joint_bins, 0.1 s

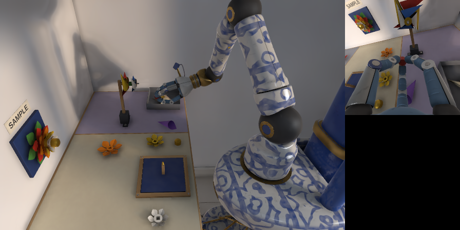R joints 68 35 -10 121 92 74 -17, 388 -358 152, 94 8 -33, -18 -70 -69, 12, tips 0 -14 147, 12 7 147, -13 7 146. Torso joints 480. Base. Camera 413 467 660, -8 -80 -59, -100 10 0

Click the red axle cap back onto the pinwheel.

130 134 133 129 142 135 110 0 128 128 128 128 128 128 128 128 128 128 128 128 128
